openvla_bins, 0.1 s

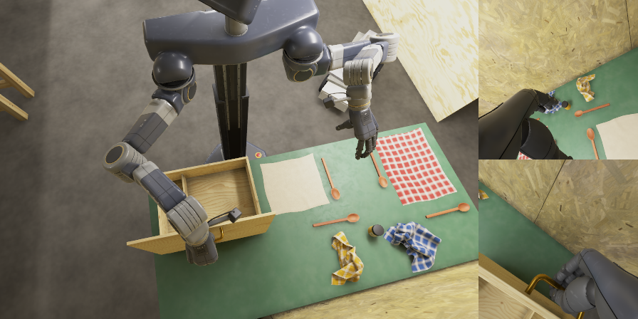R -87 238 755, -8 5 100, 22 98 -3, 0, tips 15 40 123, 21 50 125, 4 48 124, -13 51 121, -29 52 108. L 364 -59 855, 1 39 92, -45 -82 35, 96, tips 15 12 123, 21 -106 124, 4 -106 125, -13 -107 122, -28 -104 102. Base. Camera 2060, 0 -39 -92

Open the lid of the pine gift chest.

128 130 128 129 129 128 1 128 128 128 128 128 128 128 128 128 128 128 128 128 128 128 128 128 128 128 128 128 255 128 128 128 128 128 128 128 128 128 128 128 128 128 128 128 128 128 128
